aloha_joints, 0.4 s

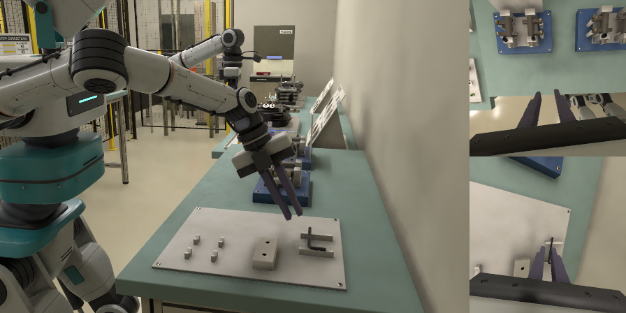R joints 110 20 -124 79 -92 56 157, 655 -148 922, 46 -5 -88, 88 -10 47, 15. L joints 95 63 -72 86 91 -112 -157, 469 420 1028, 0 0 -100, 0 -100 0, 34. Torso joints 331. Base. Camera 604 -969 1282, -9 96 -28, 100 9 0
[1.654, 1.106, -1.265, 1.498, 1.580, -1.951, -2.743, 0.27, 1.925, 0.354, -2.160, 1.373, -1.608, 0.974, 2.746, 0.12, 0.331, 0.000, 0.000, 0.000]

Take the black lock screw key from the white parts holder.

[1.654, 1.106, -1.266, 1.498, 1.580, -1.952, -2.743, 0.27, 1.883, 0.362, -2.179, 1.334, -1.656, 0.918, 2.741, 0.12, 0.331, 0.000, 0.000, 0.000]
